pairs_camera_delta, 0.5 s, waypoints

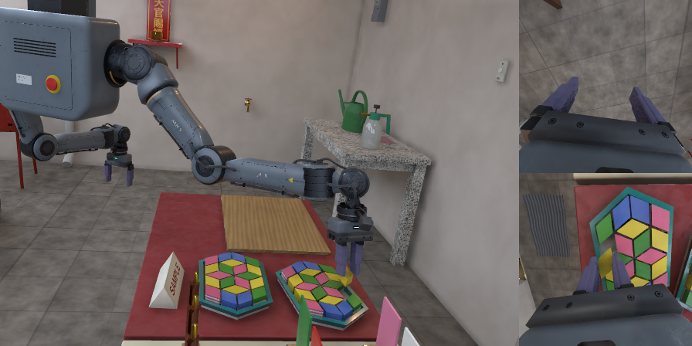R 209 228 1036, -4 99 11, -95 0 -32, 26. L -604 34 1883, -10 95 30, -95 -18 25, 94. Base. Camera 1340, 11 -95 -30

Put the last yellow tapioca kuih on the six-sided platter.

R: position x=+0 y=+9 z=-20 rotation rx=-0.7 ry=+0.3 rz=+0.1 grip=-2 | L: position x=+0 y=+0 z=+1 rotation rx=+0.0 ry=+0.0 rz=+0.1
